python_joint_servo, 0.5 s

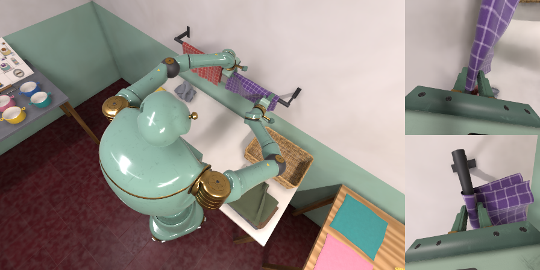R joints 73 28 -90 80 -2 -63 28, 701 -153 461, 100 0 -6, -6 0 -100, 24. L joints 94 9 -95 47 92 -73 -26, 707 111 470, 58 0 -82, -82 -1 -58, 24. Torso joints 528. Base. Camera -155 -302 1288, 42 29 -86, 64 -77 6
right.servo_j([1.272, 0.488, -1.572, 1.397, -0.027, -1.092, 0.491])
right.gripper.move(0.024)
left.servo_j([1.648, 0.161, -1.663, 0.820, 1.606, -1.268, -0.446])
left.gripper.move(0.024)
torso.move(0.528)
base.move(0.000, 0.000, 0.000)

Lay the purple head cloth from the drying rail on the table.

right.servo_j([1.262, 0.505, -1.566, 1.436, -0.026, -1.117, 0.490])
right.gripper.move(0.016)
left.servo_j([1.660, 0.174, -1.661, 0.850, 1.611, -1.286, -0.426])
left.gripper.move(0.018)
